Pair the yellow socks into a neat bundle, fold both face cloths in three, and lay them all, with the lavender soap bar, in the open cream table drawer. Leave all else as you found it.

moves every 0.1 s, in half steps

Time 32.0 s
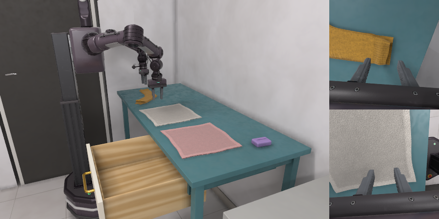C520 R486616618500600500405500468040e461514556 L454625757503600492456508589055e385523775

L490542498500506500500
L489550497500506500500e516516496
L492548497500504497500e511514495
L493542498e513514496
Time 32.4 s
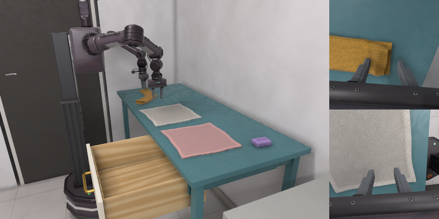C520 R486616618500600500405500468040e461514556 L452636756504600492459509591055e387527774

L496532498500502500460
L500516492500502500460
L505502485500500500460
L508502479
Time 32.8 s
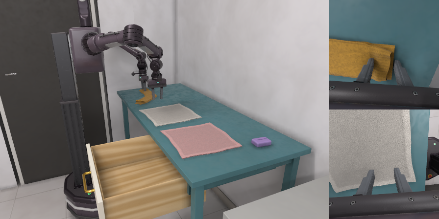C520 R486616618500600500405500468040e461514556 L452639755503600492460508591042e389528773

L506500483500500500460
L503500486
L502500487
L499500490
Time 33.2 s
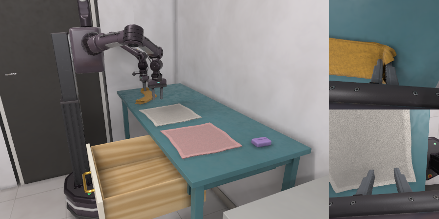C520 R486616618500600500405500468040e461514556 L454639751503600492460508591006e391528773

hold
hold
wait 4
L497496497
L497474489503504500500
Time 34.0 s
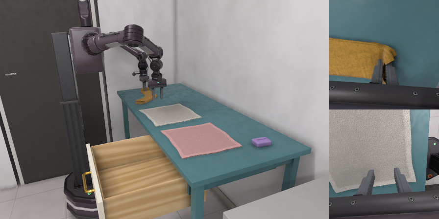C520 R486616618500600500405500468040e461514556 L454639751503600492460508591006e391528773

L496446476506506503500
L498426463508508503500
L498418455510512502500e519460491
L497422445513516502500
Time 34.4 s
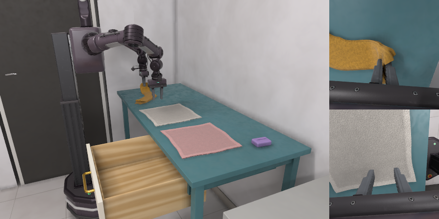C520 R486616618500600500405500468040e461514556 L454624744502600498466503594006e391522772

L497432436514520500500
L498444425516526499500
L499456418517530498500
L499470412518530496500e572462448
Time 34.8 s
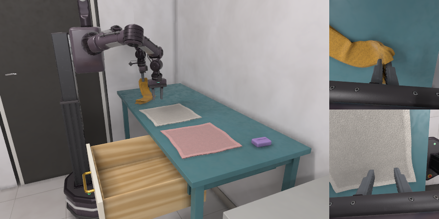C520 R486616618500600500405500468040e461513556 L454612730503600508482493598005e401515767

L499480409518530496500e581454431
L498492408520532498500e587458414
L497504409520532498500e587470400
L496518412520530498500e582488392
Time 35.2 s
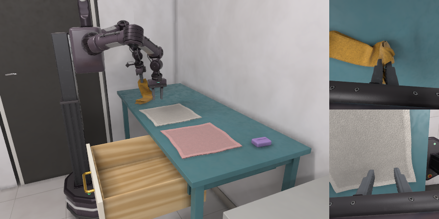C520 R486616618500600500405500468040e461513556 L454609707510597523508476597005e419506749

L498528414521528499500e577492372
L498536416521526499500e565506366
L498540422518524499500e550526375
L496544435516522499500
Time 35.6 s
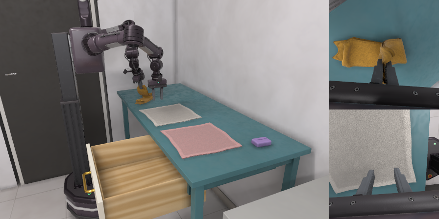C520 R486616617500600500405500468040e461514556 L454617689516592536526461588005e434508720

L496546446513518499500
L497550459510514502500
L498550466507512502500e510552444
L498548472506510500500e505552453
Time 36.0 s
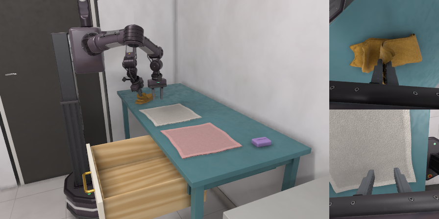C520 R486616618500600500405500468040e461514556 L454627679520589541536454582005e438518704

L498540477506508500540
L497522489
hold
hold
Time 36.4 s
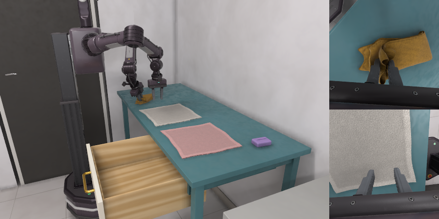C520 R486616617500600500405500468040e461514556 L454634675521588543539452578016e438524698

hold
hold
L497500500
hold
hold
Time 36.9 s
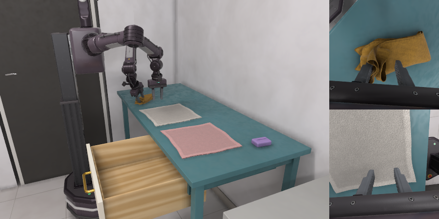C520 R486616618500600500405500468040e461514556 L454634675521588543539452578045e438524698

hold
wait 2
L488504484474500514500
L477504464448500527500
L473498451443500527500
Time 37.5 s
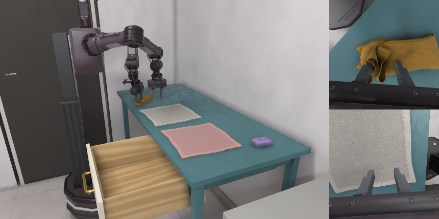C520 R486616617500600500405500468040e461514556 L451635670510597521544477587045e438522711

L470486446448500524500
L477456456467500515500e487484551
L489430480486500505515
L508430520494500503500
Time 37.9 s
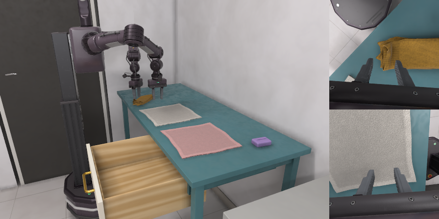C520 R486616617500600501405500468040e461513556 L448624663500600500545500589045e435518724

L527446560494500506500
L542464590491500505500
L550478607490500504500e456482578
L550492610490500504500e459486561
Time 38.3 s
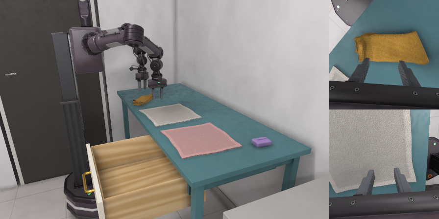C520 R486616618500600500405500468040e461513556 L456617680497600494545507589060e426512741

L548502606493500504500
L547508599493500504500
L543512589493500504500
L531514570494500503500
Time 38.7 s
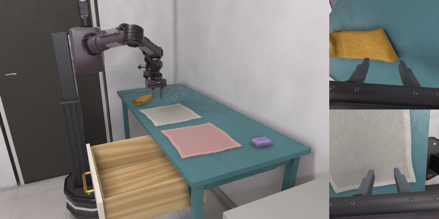C520 R486616618500600500405500468040e461514556 L467619702494599488545514588060e420513750

L519510549
L509504524
hold
hold
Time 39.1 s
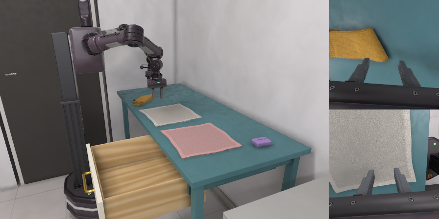C520 R486616618500600500405500468040e461514556 L470620709493599487544515588060e419514752

hold
L485522493500494500500
L471548487500488500500
L465562484499486499500e503534503
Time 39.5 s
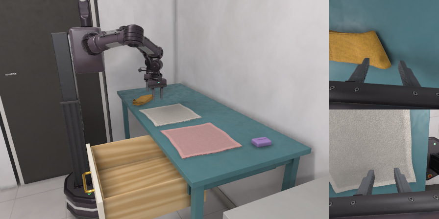C520 R486616618500600500405500468040e461514556 L467628706494599486539515591060e419517752

L469564485499486499500
L479556490500492500500
L489542494500496500460
L493520493500498500460
